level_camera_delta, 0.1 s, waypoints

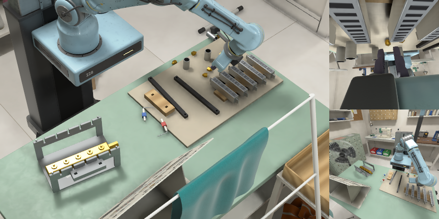R 222 1314 1367, -42 87 27, -54 1 -84, 19. Camera 1369, 2 75 66, 100 -3 0

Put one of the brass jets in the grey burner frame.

R495511503500499500500
